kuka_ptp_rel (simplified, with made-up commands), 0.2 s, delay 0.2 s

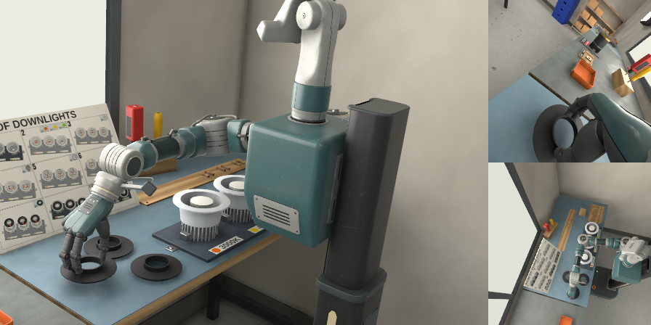R joints 77 0 -90 94 76 -54 2, 374 283 44, 0 0 -100, -3 100 0, 52, tips 15 11 125, 24 78 125, 6 78 125, -9 41 57, -21 41 53. Torso joints 640. Base. Camera -474 968 664, 54 -78 -33, -80 -59 9

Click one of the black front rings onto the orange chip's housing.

PTP_REL {A1 1.17, A2 7.55, A3 1.82, A4 7.60, A5 2.25, A6 -1.49, A7 -0.17}
GRIP(37.2)
